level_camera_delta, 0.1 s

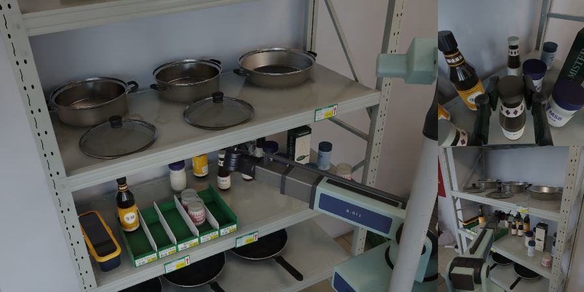R 76 870 1478, 27 27 92, 96 0 -28, 34. Base. Camera 1075, -2 51 86, 100 5 0

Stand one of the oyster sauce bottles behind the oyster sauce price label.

R461477444500487500466
